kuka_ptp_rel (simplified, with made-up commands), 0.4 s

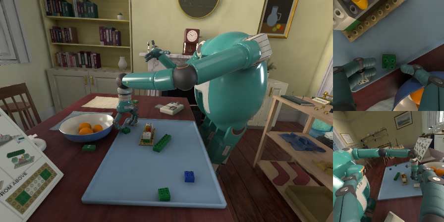R joints 18 49 19 115 130 -79 58, 352 -217 375, 8 99 -11, 95 -11 -28, 126, tips 0 -75 146, 12 74 147, -12 74 147. L joints 75 26 -67 58 73 -81 -93, 553 91 40, 0 0 -100, 76 66 0, 48, tips 0 33 130, 12 -32 131, -12 -32 131. Torso joints 483. Base. Camera 526 843 427, -22 -90 -37, -98 21 5

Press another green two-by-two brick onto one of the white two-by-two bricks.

L: PTP_REL {A1 -1.12, A2 -0.80, A3 -0.36, A4 -1.17, A5 -1.04, A6 1.76, A7 0.06}
L: GRIP(31.1)
L: SET_thumb({thumb_x 0.0, thumb_y -4.1, thumb_z 0.1})
L: SET_index({index_x 0.0, index_y 5.1, index_z 0.0})
L: SET_middle({middle_x 0.0, middle_y 4.1, middle_z 0.0})
